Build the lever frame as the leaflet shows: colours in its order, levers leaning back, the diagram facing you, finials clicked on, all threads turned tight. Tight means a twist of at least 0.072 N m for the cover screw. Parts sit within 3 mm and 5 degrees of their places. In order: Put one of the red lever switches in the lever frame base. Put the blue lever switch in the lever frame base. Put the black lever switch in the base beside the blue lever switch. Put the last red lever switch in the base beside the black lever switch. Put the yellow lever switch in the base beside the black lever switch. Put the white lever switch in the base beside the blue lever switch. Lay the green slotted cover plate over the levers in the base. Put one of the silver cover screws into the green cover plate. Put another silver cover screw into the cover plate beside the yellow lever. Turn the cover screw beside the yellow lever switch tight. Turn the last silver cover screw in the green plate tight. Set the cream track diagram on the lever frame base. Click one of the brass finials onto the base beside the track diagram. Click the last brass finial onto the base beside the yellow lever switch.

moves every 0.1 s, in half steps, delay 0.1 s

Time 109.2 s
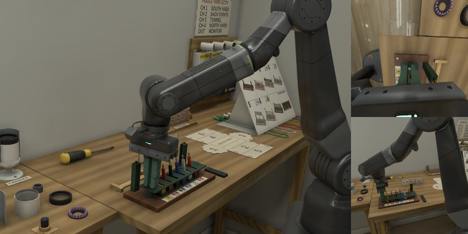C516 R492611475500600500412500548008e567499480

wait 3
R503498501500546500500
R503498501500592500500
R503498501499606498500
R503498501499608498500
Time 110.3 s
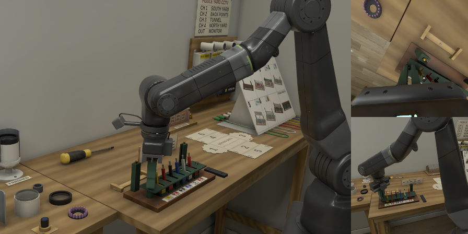C516 R492611475500600500509500600008e567499480

R503498501498608501500
R503498501498610501500
R503498501500610500500
R503498501500608500500
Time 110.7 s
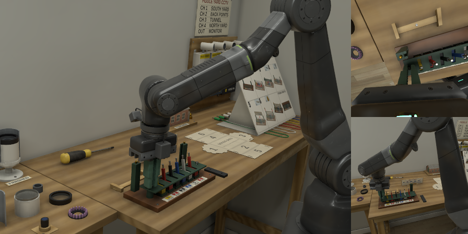C516 R492611475500600500580500560008e567499480

R503498501500608500500
R503498501500608500500
R503498501500608500500
R503498501498608501500
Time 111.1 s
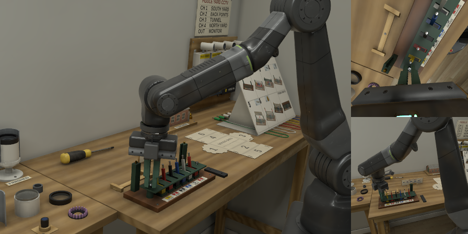C516 R492611475500600500598500482008e567499480

R503498501498608501500
R503498501500602500510
R503498501500564500507
hold
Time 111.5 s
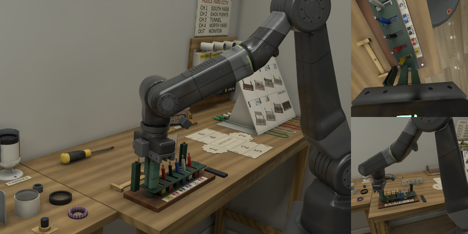C516 R492612475500600500555500417008e567499480

hold
hold
hold
hold
hold
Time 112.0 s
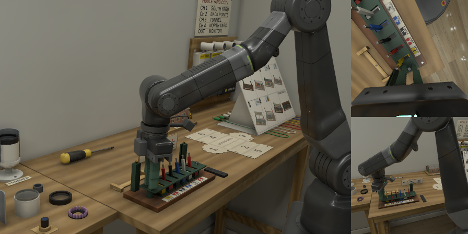C516 R492611475500600500547500412015e567499480

R501498502500454500500
R501498502500408500500
R503500501500392500500
R503500501500392500500
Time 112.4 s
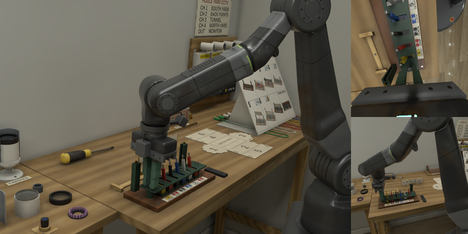C516 R492611475500600500581500441015e567499480

R503498501500390500500
R501498502500390500500
R501498502500392500500
R503498501500392500500
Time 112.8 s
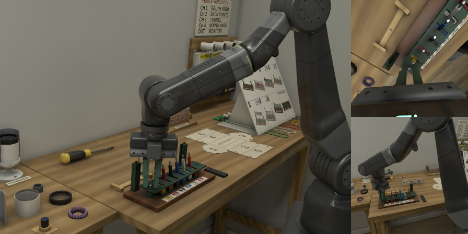C516 R492611475500600500598500520015e567499480

R503498501500390500500
R503498501500390500500
R501500502500390500500
R503500501500392500500
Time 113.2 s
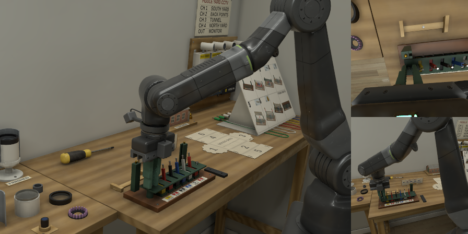C516 R492611475501600500551500586015e567499480

R503498501500392500500
R502498499500390500500
R500498500500390500500
R501498502500390500500
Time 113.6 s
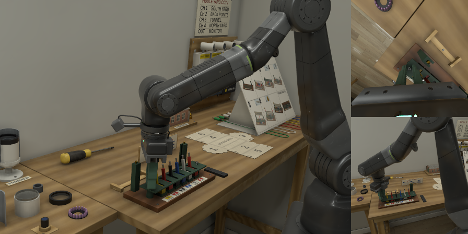C516 R492612475501600500470500595015e567499480

R503498501500392500500
R503498501500392500500
R503498501500390500500
R501498502498390501500
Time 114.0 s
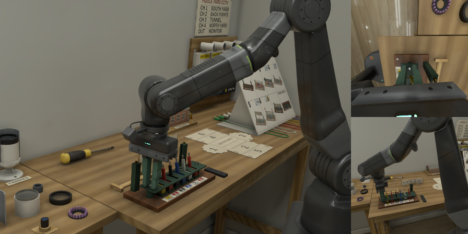C516 R492611475501600500409500542015e567499480

R501500502498392501500
R503500501501392502500
R503498501501390502500
R503498501500390500500
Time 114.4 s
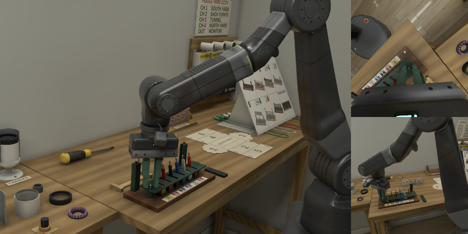C516 R492612475500600500408500461015e567499480

R501498502500392500500
R501498502500392500500
R503498501500390500500
R503500501500398500500
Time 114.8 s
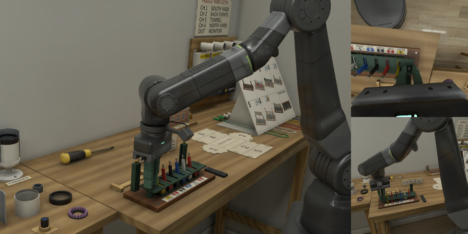C516 R492611475500600500467500406015e567499480

R503500501501438502500
R503498501501478502500
hold
R501498502500500500485
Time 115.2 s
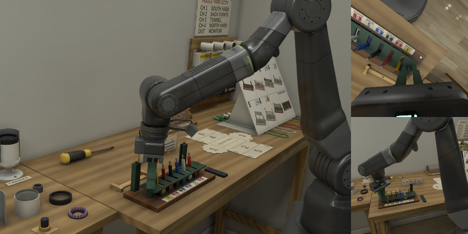C516 R492611475500600501505501400015e567499480

hold
hold
hold
hold
